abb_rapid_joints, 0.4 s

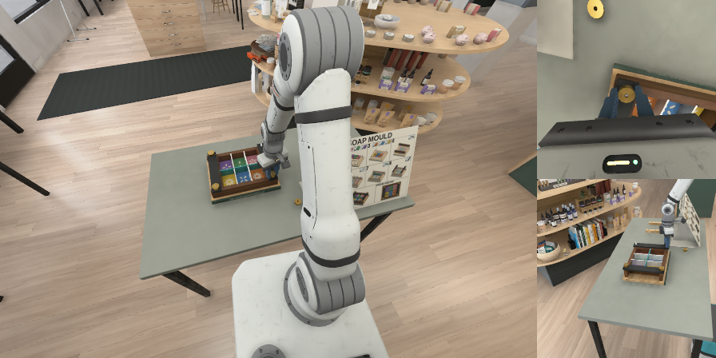R joints -4 29 122 0 29 161, 497 30 914, 0 0 -100, -40 92 0, 27. Torso joints 540. Base. Camera -4 137 1563, 59 -11 -80, -18 -98 0
MoveAbsJ [-3.9,28.7,122.5,0.0,28.6,160.5], vmax, fine, tool0;
g_MoveTo 27.0;
Set_torso [540.3];
Set_base [0.0,0.0,0.0];

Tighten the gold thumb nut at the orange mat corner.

MoveAbsJ [-3.9,28.7,122.3,0.3,28.8,103.7], vmax, fine, tool0;
g_MoveTo 42.0;
Set_base [-0.1,0.0,0.0];
